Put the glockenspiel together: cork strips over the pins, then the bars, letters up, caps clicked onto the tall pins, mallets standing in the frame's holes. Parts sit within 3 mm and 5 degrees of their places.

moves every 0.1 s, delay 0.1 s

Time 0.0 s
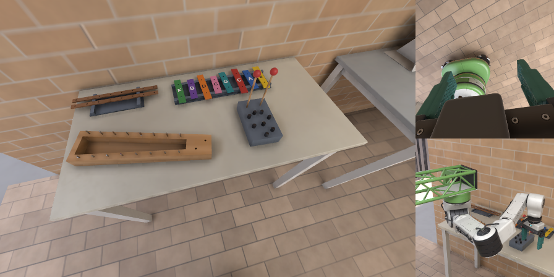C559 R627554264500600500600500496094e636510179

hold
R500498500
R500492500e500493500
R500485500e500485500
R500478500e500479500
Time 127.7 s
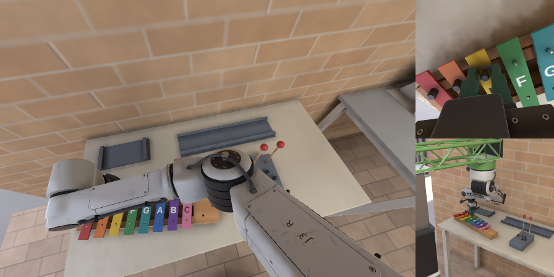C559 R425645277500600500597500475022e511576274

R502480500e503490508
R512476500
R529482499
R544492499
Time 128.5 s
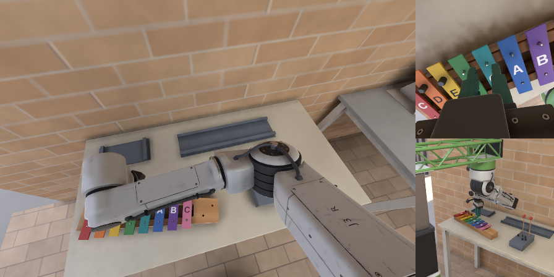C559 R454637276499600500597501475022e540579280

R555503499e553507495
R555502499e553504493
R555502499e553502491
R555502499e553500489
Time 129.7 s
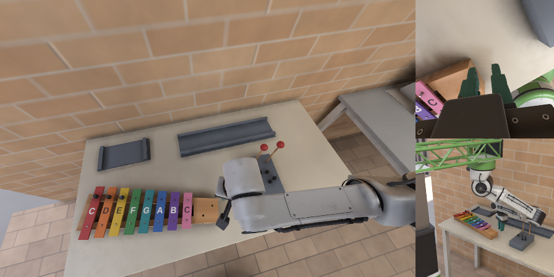C559 R521640276499600500597501475022e603574262

R555501499e541475468
R554502499e537473468
R553502499e533473467
R547501499
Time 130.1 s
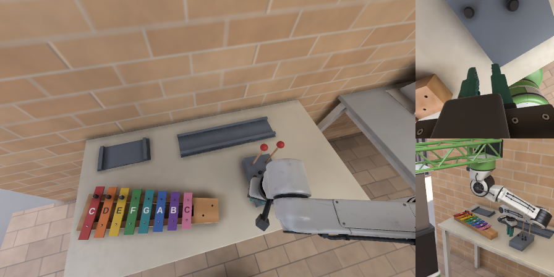C559 R547641276499600500597501475022e624561244

R535500499
R521501500
hold
R502500500
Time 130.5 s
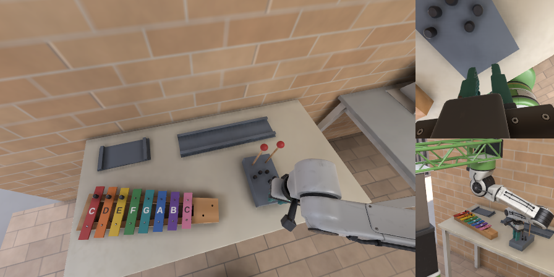C559 R557641276499600500597501475022e630556237

R500499500
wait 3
R499500500
hold
hold
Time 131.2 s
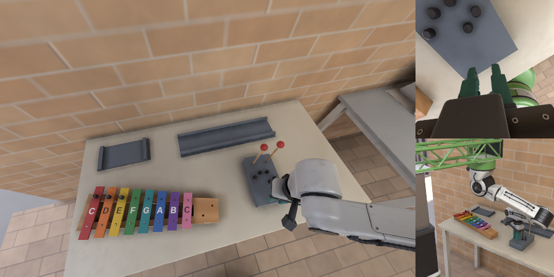C559 R557641276500600500597500475022e630556237

hold
R500490500500500500538
R500479500
R500469499
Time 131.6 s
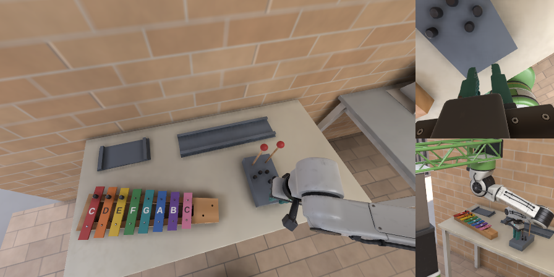C559 R557637276500600500597500475022e630554238

R500465499
R500474500e502482505
R500487500
R499494500e499499501
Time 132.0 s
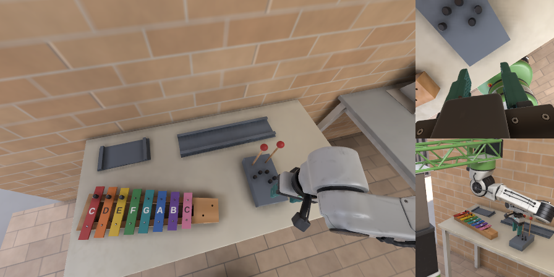C559 R557627276500600500597500475056e632547238

R498496500500499500500e496533483
R497496501e487570464
R500494500500501500500e474585456
R503495500e477558469
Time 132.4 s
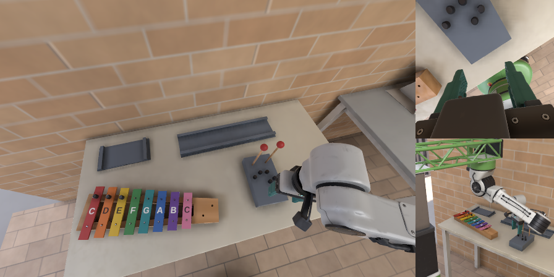C559 R557624276499600500597501476060e627570226

R502498500e488524489
hold
hold
R502506506501505499463
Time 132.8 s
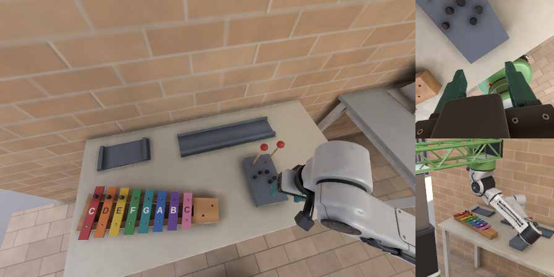C559 R557624276500600500597500475060e624576223

R504512514503511499500
R506515518504514498500
R507516519505515498500
R506517520505515498500
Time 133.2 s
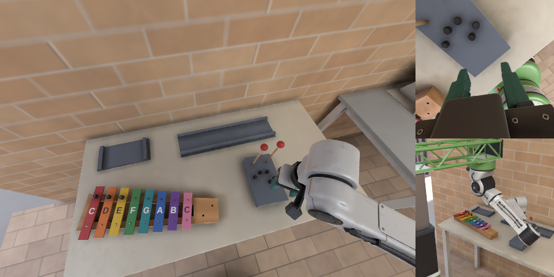C559 R559630283502600505591500458039e621581223

R507517521505516497500
R507517520505516497500
R507517519505515497500
R506515517504513497500
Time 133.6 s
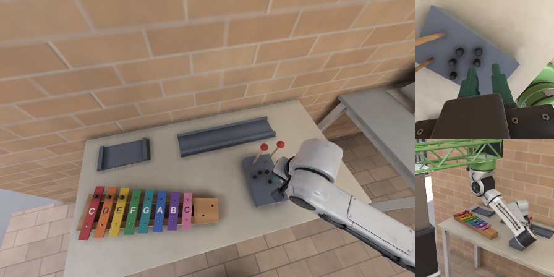C559 R563637291508599510578500438023e616586223

R505511514503511497500
R503506508502506498500
hold
hold
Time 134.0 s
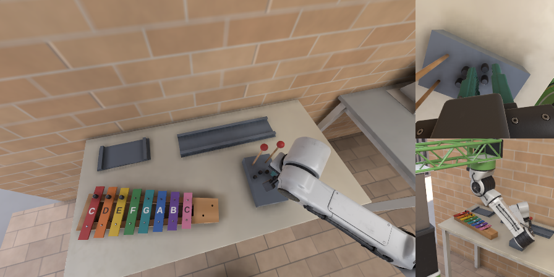C559 R564641295512599512572500430023e613589225

hold
hold
R501507501
R501514501
R500516500
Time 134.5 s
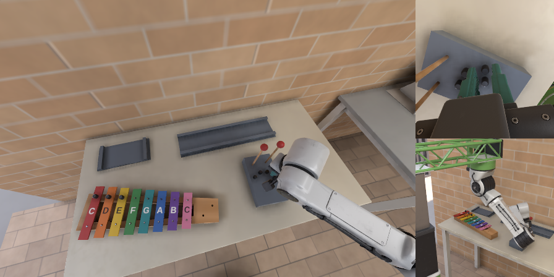C559 R564644296512599512572500430023e613590224

R500513500
R500508500
hold
hold
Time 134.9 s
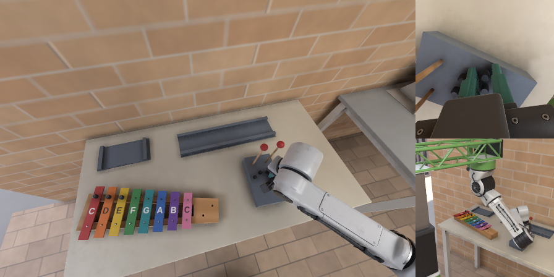C559 R564647296512598512572500430023e612591224

R500500500500500500477
Re502497501
hold
hold
hold
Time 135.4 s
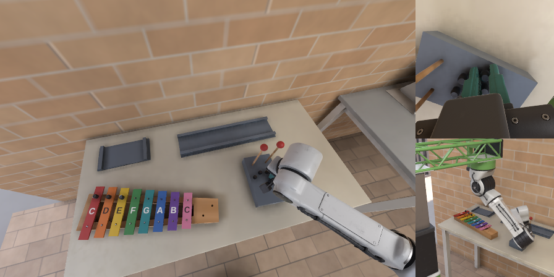C559 R564648296512598512572500430014e612590224

hold
R500497500
R499486500
R495476499
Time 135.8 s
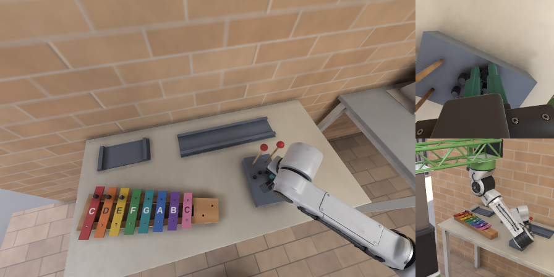C559 R564645296512598512572500430012e613590224

R479479496
R461488493e483510518
R449496491e475515522
R446499490e476510527
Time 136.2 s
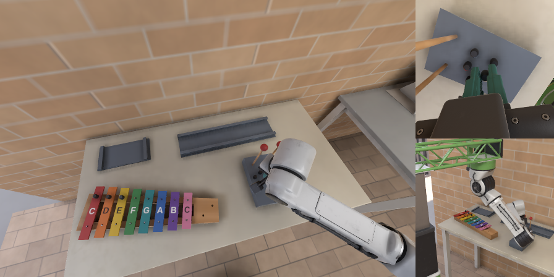C559 R550639293512598512572500430012e606593231

R445501489e481499538
R445501489e483490547
R445501489500500501500e479486550
R445500490e473484551
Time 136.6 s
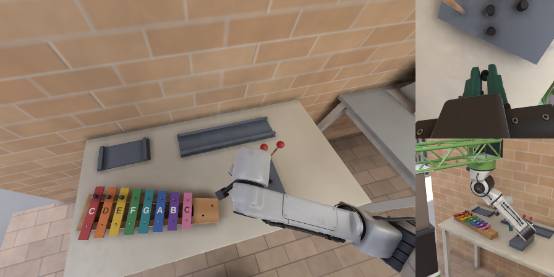C559 R526640288513598512572500430012e597591250

R445500490e464490544
R445500490e456501532
R445501489e453499529
R445501490e451499525
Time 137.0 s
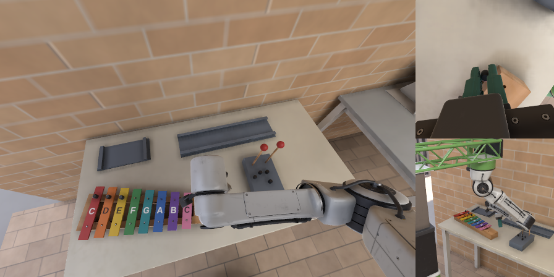C559 R502640284512599512571499430012e579588266

R445500491e448503517
R445500489e447506510
R445500490e447504507
R445501490e446501505
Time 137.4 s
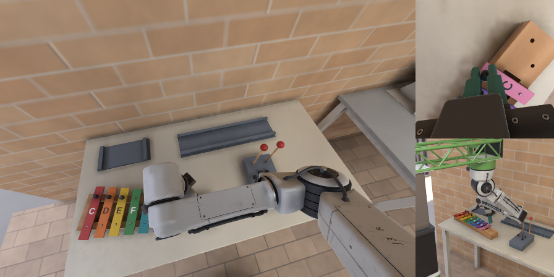C559 R478640279512599512571500430012e556590271

R445501490e447498504
R445500491e447494503
R445500496e447490502
R446500500e448486500
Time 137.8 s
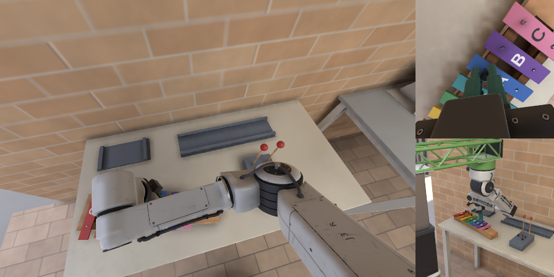C559 R454641275513598512571499430012e532587273

R450500503e453485498
R458499506e461485498
R476499505
R492499504
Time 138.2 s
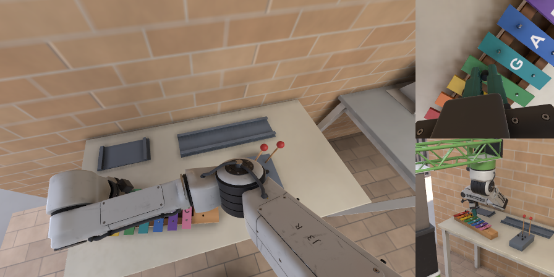C559 R437641276513598512571499430012e516581272

hold
hold
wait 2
R501500500
R502500500
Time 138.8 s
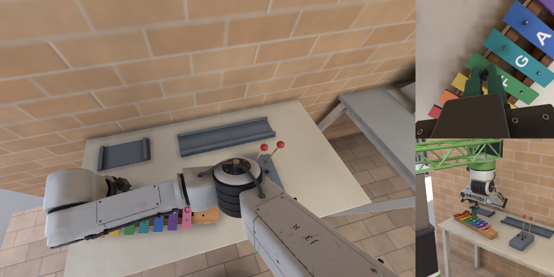C559 R437641277512599512572500430012e516581272

hold
hold
hold
R499502500
R499504500
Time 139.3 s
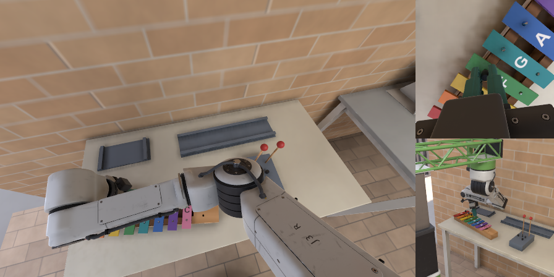C559 R437641277512599512572500430012e516582272

R499507499
R500510499
R500512500
R500511500
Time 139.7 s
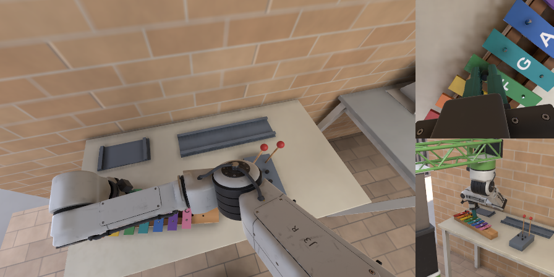C559 R437645277512599512572500430012e516583271

R500508500
hold
R500504501
R500500501
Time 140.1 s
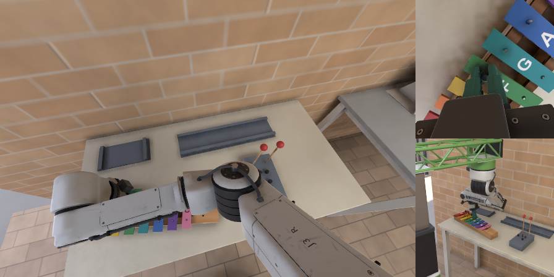C559 R437645277512599512572500430012e516583270

hold
hold
R500499501500500500510
hold
hold
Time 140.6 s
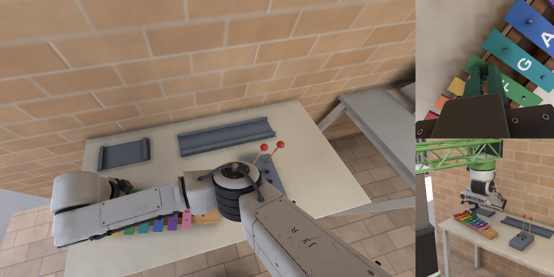C559 R437645277512599512572500430013e516583270

hold
R500498499
R501487499e501495505
R505476501e505492509
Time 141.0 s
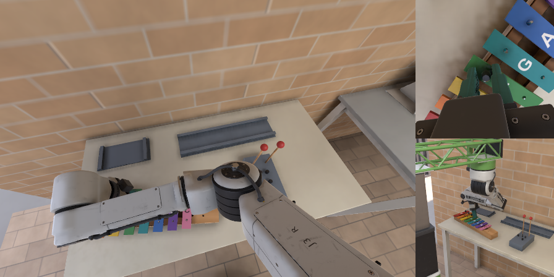C559 R437645277512599512572500430022e516583270

R521478504501500500500e520499509
R538487507501500499500e535507508
R549496508e545511505
R553501509501500499500e550512502
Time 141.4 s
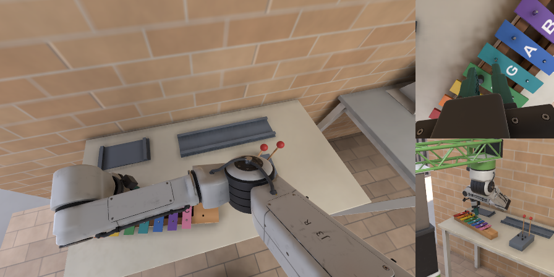C559 R448636279512598513572501430022e529584275

R555502509501500498500e551511500
R555503509e551509497
R555503510e551506495
R555503509501500498500e551502494
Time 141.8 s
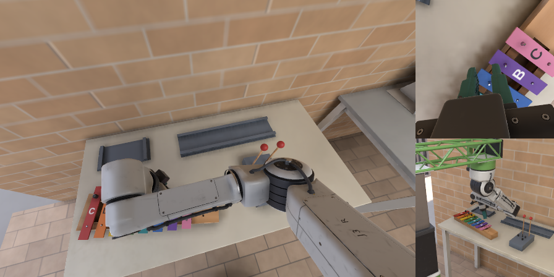C559 R472637283513598514572500430022e552588274

R555502509e551500492
R555502509e551497490
R555502510501501499500e550494489
R555503510501501498500e549492488
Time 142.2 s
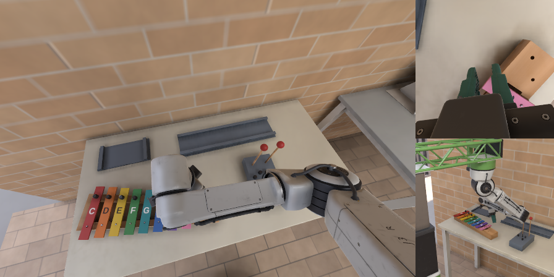C559 R495638287514598516572501430022e574587270

R554503509501500498500e548489486
R554502509e547486484
R554501509e546484482
R554502510501500499500e544483480
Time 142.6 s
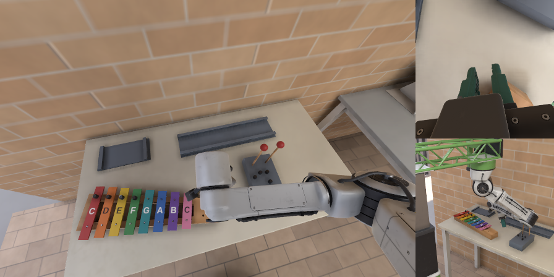C559 R518639291516597517572500430022e595581263

R554502510501500498500e541482478
R552502508e537482478
R541501507e529485481
R529501505501500499500e519489487
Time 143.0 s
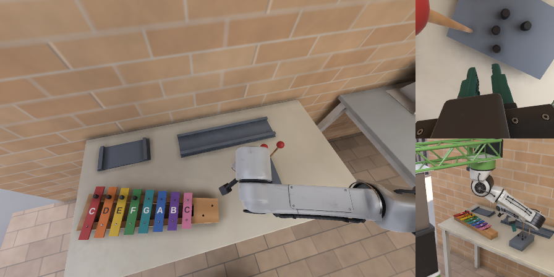C559 R541640296518597518572500430022e611574254

R515500502
hold
hold
hold
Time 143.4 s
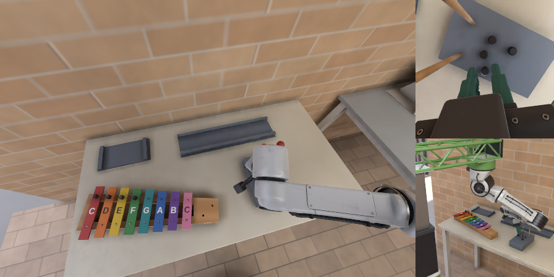C559 R546640296518597519572500430022e613572252

hold
hold
R499500500
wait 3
R500507500
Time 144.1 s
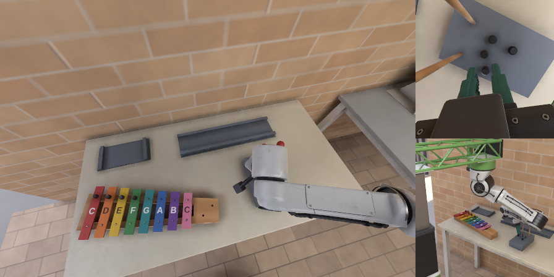C559 R546640296518597519572500430022e613572252

R500515501
R500517500
R500514500
R500507500
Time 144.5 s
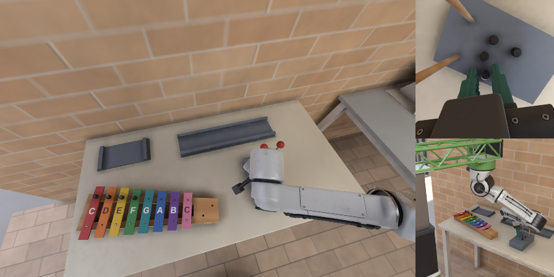C559 R546647297518597519572500430022e612575251

hold
hold
R499500500500500500477
hold
hold
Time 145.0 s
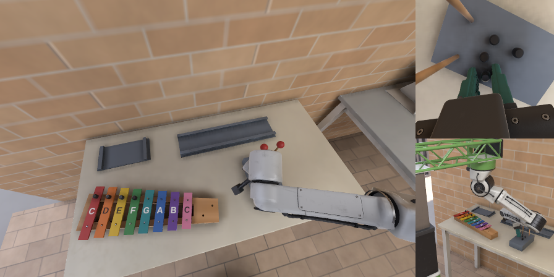C559 R546647297518597519572500430022e611576251

hold
hold
hold
hold
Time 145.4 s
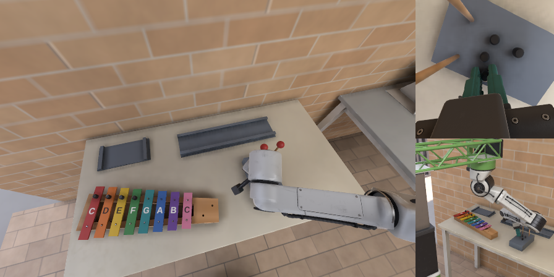C559 R546647297518597519572500430013e611576251

hold
R500492499
R500480499e504491504
R489476498e497494510
R470483495e482505517
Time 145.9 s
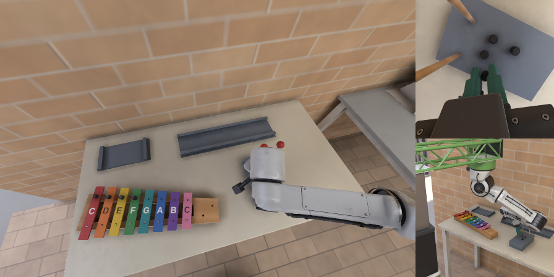C559 R544641296518597519572500430013e612573253

R455492491e469515522
R449498489e461519523
R447501489e457520522
R446501489e454519520
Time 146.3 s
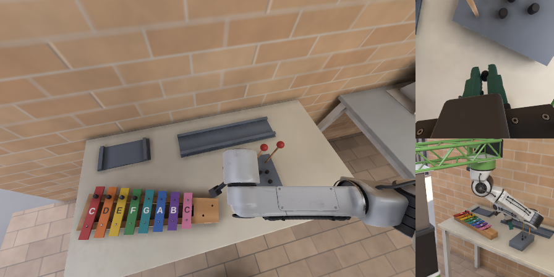C559 R523639292518597519572500430013e596581262

R446501489e452517517
R446501489e450515515
R446501489e449513513
R446501489500500501500e449511510
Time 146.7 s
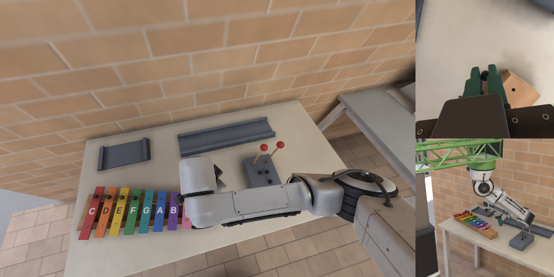C559 R500640287519596518572499430013e574587269

R446501489e448508508
R446501489e448505507
R446501489e447501505
R446501489e448498503
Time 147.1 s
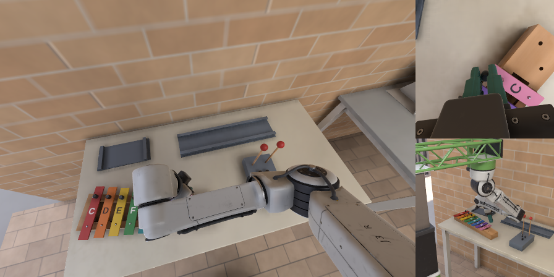C559 R479640283518597518571500430013e557590272

R446501490e448495502
R447501490e448493500
R453500491e455492498
R465499493e466493498
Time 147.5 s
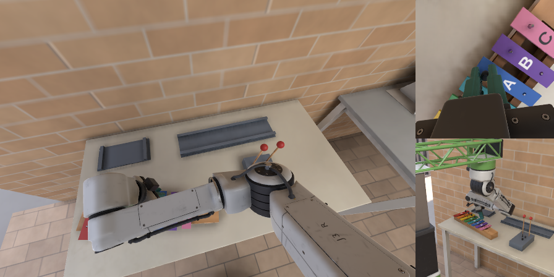C559 R455641278519597518571499430013e529587272

R479499497
R491499499
R498500500
hold
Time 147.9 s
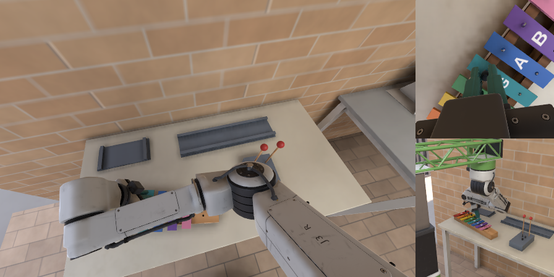C559 R449641277518597518572500430013e524586271

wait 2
R501501500
R501503500
R500507500
R500509500
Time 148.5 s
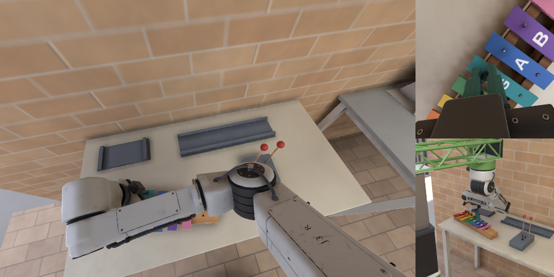C559 R449642277518597518572500430013e524586271

R500511499
R500511500
R500508500
R501507500
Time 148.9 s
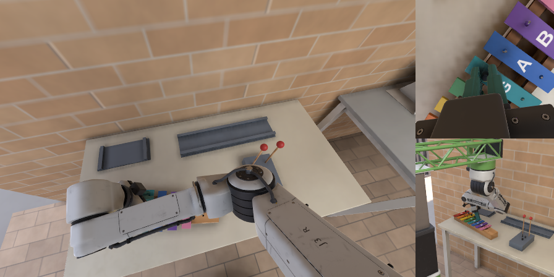C559 R449645277518597519572500430013e524587270

R501503500
R501500500
R501499500
hold
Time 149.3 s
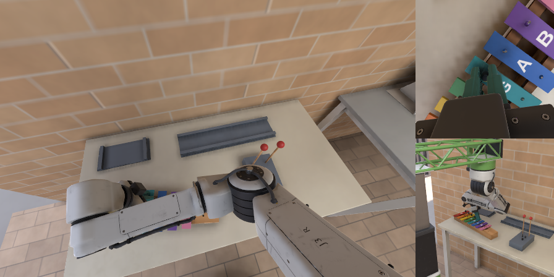C559 R449644277517597519572500430012e524587270

hold
R500499500500500499510
hold
hold
hold
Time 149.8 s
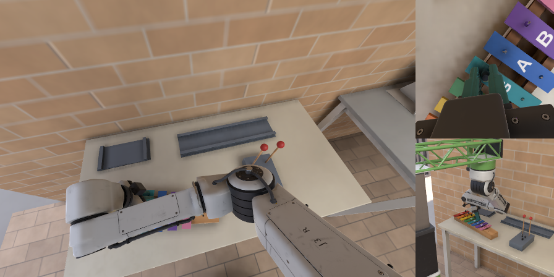C559 R449644277518597519572500430023e524587270

hold
hold
R501493500e501496504
R502481500e502493507
R511477503e510495507
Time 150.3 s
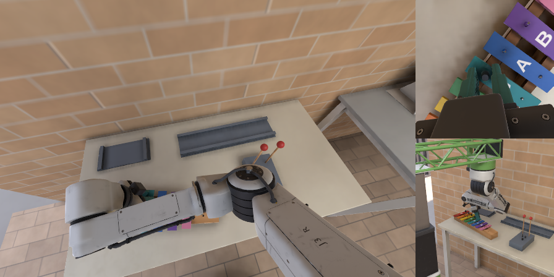C559 R449643277518597518572500430022e524587271

R526482506501501499500e523501506
R540491509501502498500e535506504
R548498511502502498500e543508502
R551501512502502498500e546507499
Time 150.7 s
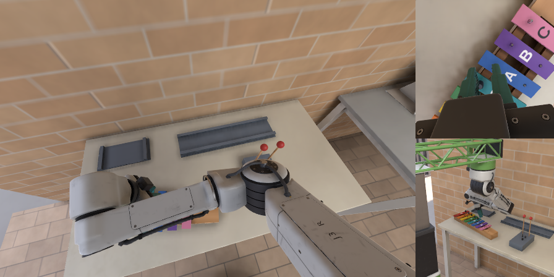C559 R462636280520596520570500429022e538588273

R552502512501502498500e547505497
R552502512501502498500e546503496
R552502512502502497500e546501496
R551502512502502497500e545498495
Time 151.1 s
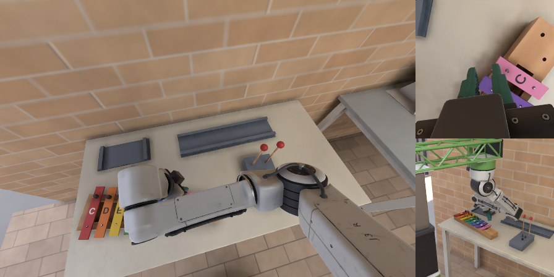C559 R484637285522595521568500427022e558589272

R551502512502502498500e546495493
R552502511501502498500e546493491
R552502511501502497500e545490491
R552502512502502497500e543488490
